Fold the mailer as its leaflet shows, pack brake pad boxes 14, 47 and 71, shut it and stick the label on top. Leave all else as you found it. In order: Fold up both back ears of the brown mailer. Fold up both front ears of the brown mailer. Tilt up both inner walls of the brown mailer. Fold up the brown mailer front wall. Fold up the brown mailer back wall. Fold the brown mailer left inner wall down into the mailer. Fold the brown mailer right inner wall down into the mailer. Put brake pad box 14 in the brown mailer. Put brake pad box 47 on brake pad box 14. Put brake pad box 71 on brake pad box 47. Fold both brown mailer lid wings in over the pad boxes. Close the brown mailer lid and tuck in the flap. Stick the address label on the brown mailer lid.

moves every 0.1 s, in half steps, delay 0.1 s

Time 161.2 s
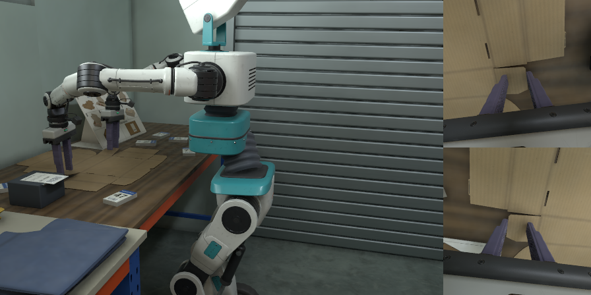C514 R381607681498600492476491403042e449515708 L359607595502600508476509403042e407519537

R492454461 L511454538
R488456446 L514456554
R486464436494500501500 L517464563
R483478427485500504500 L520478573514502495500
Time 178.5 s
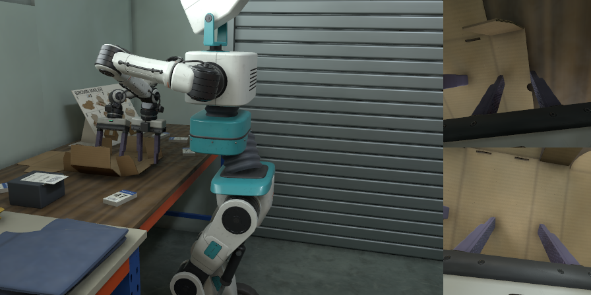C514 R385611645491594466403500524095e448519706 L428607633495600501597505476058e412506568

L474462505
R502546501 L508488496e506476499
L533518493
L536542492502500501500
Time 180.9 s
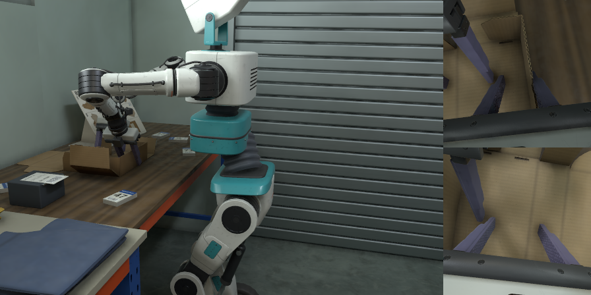C514 R385611645491594466403500524095e448519705 L412611636513586549597499476055e407523535

R479518511 L494530501496500495500
R452492524503500500493
R430478542507500500500
R436468552514500498500
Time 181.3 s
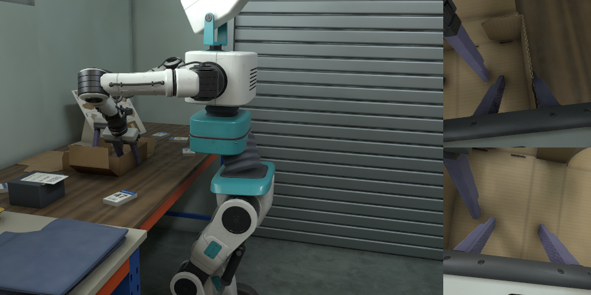C514 R380611647492594467403500524095e446520703 L411611637512586550597500476055e407523535

R458474569531500496500
R481482584544500495500
R504490584539500495500
R520496570528502496500
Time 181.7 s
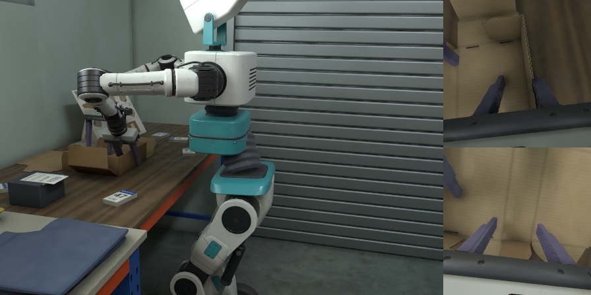C514 R371604662494599488403498524088e442515695 L410611637512586550597500476055e407522535

R528498539515500496500
R530496507
R526490495
R525484494499500494500
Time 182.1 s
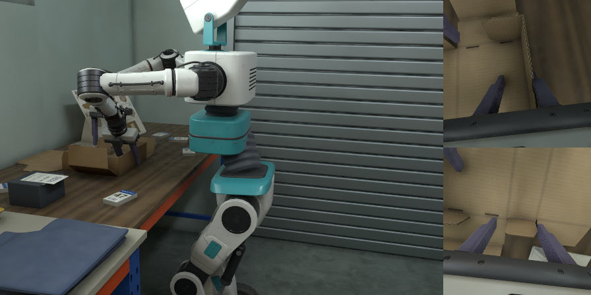C514 R377602671496600501403496524089e444510698 L410611637512586550597500477055e407522535

R534480491499500492500
R542478487497500490491
R550482488497500490500
R551488489497500488483
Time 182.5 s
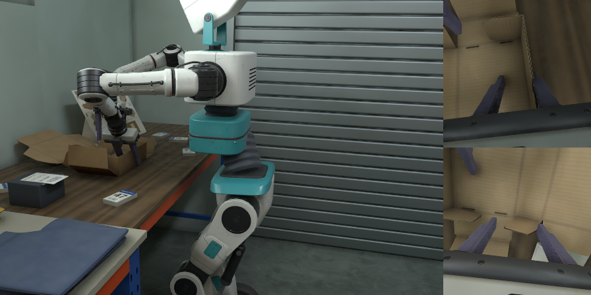C514 R382596669496600501403496524089e447505702 L410611637512586550597500476055e407522535

R552494487497500488500
R556502485497500488500
R556510485497500488500e513490512
R555516487
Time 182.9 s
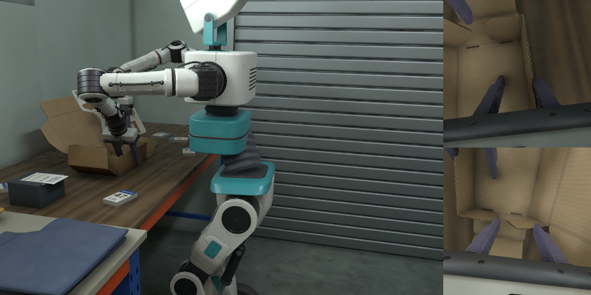C514 R392592667501600500403501524073e451501706 L410611637512586550597500476055e407523535

R547520488498500496500
R537520491498500499500
R522518497500500500500
R509516502500500503500
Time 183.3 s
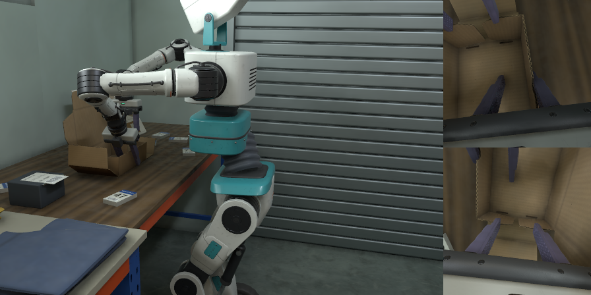C514 R402594664502600500403502524073e454499709 L410611637512586550597500476055e407523535

R505524504
R506534505500500497494
R508538503
hold
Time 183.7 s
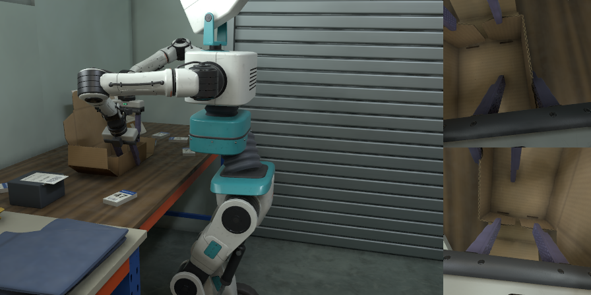C514 R403595664499600500403499524071e455498710 L410611637512586550597500476055e407523535

hold
R508534503
hold
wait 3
L504490488494502495500
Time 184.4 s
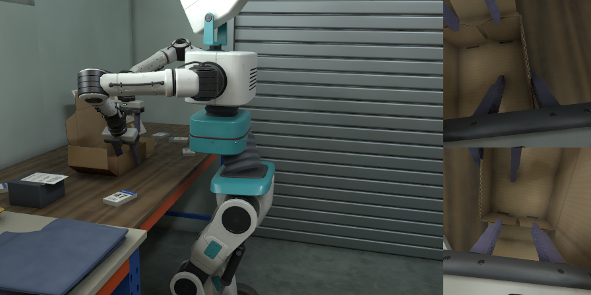C514 R403595664499600500403499524064e455499710 L410611637512586550597500476055e407523535

L504450478494504498500
L496410472498506503500
L489400459495510506505
L481406445492524514500
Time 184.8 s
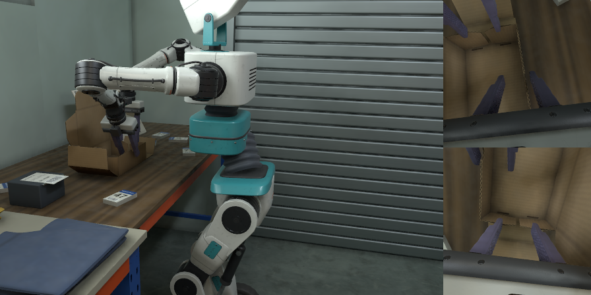C514 R403595664499600500403499524064e455499710 L410597631512587547596501473055e408516530

L481416435489538522500
L482436428487552528500e519452462
L481454425484562531500
L480468424483566532500
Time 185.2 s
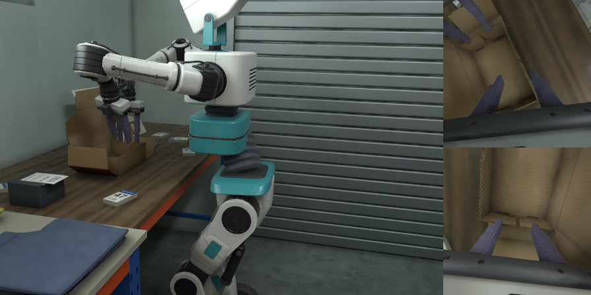C514 R403595664499600500403499524064e455499710 L406580616508593537581515444060e412505520

L477476427484568531500
L472482428485570526500
L466490426486570522500
L461496425488572519500e518502463
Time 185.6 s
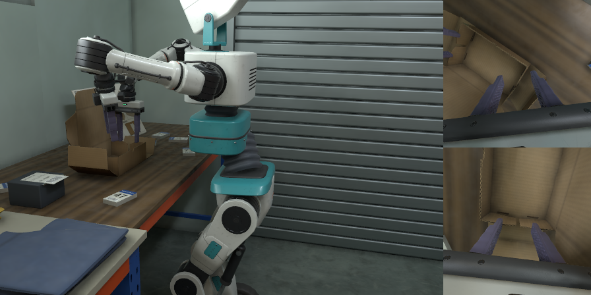C514 R403595664499600500403499524064e455499710 L401575599502597524538521410060e416501512

L460502424491572516500e519506462
L457508415493566512500e526514449
L457512407497556510500
L465516413502534507500
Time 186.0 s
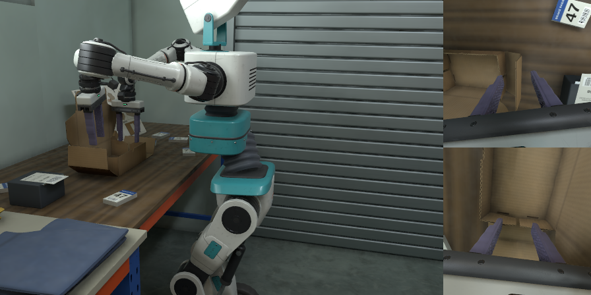C514 R403595664499600500403499524064e455499710 L392575581501598518486518403060e421503502

L476518429508512503500
L487512460
L496504489
hold
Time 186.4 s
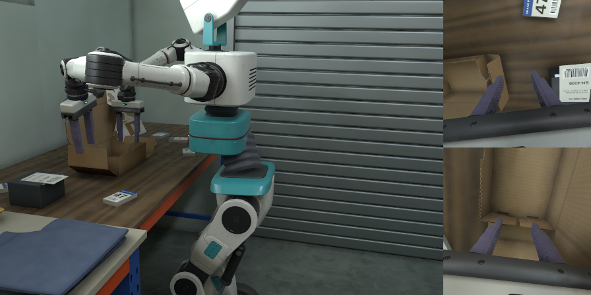C514 R403595664499600500403499524064e455499710 L389578568501598522476521405060e428509491

hold
hold
hold
L495504504
hold
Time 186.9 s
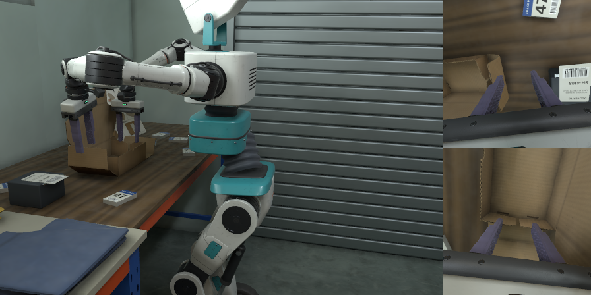C514 R403595664499600500403499524064e455499710 L389578568501598521476521405060e428508491

L495504504
L496502502
hold
hold
L495524506510502500500
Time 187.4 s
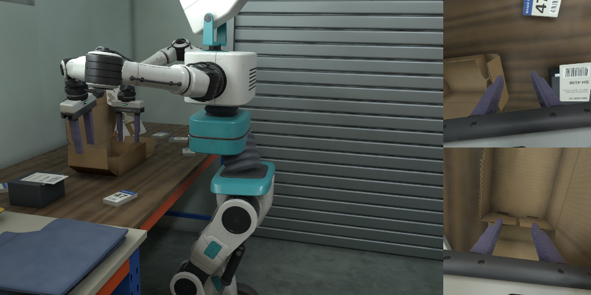C514 R403595664499600500403499524064e455499710 L388578568501598521476521405060e428508491

L493548510521504499500
L495560516526502495500
L501560528529502495500
L509552544535502494500
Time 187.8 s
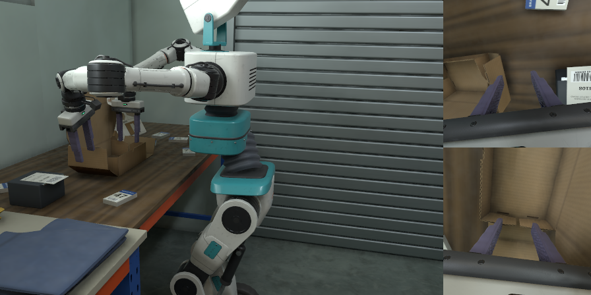C514 R403595664499600500403499524064e455499710 L388586570503594534475533409060e430514488

L512538557537502491500e504532495
L513528562538504489500e499530502
L513524562537504491500
L510520556530502493500
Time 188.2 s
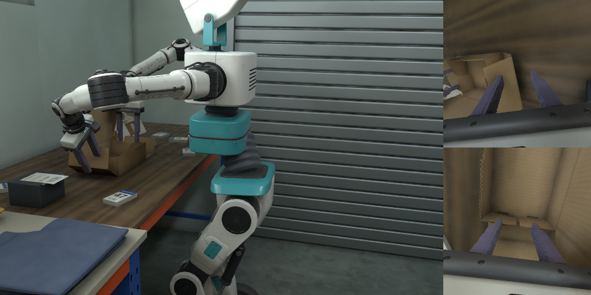C514 R403595664499600500403499524064e455499710 L390595582510581558476559423060e431522487

L511514548521500496494
L514496551512500497500
L519478557
L518480562494500501500
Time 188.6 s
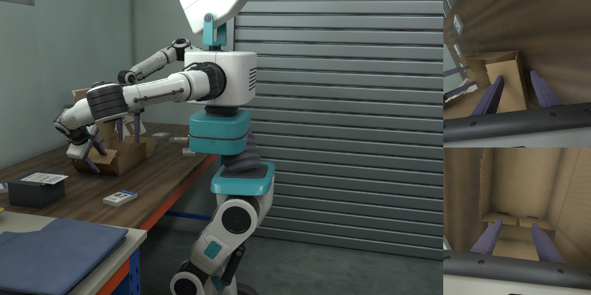C514 R403595664499600500403499524064e455499710 L393597593513569572478572435054e429528489

L516490562485500504496e460470543
L510502543474498505500e456452552
L503514522463498509490e459450554
L500530507456496515500e459444567
